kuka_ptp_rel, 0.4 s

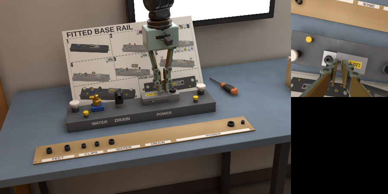R joints 68 50 85 0 45 19, 365 -822 103, 0 0 -100, 100 6 0, 13. Torso joints 152. Base. Camera 604 395 677, -12 -89 -45, -98 17 -6

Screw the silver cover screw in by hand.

PTP_REL {A1 -0.40, A2 0.01, A3 0.02, A4 -0.18, A5 -0.03, A6 -33.24}
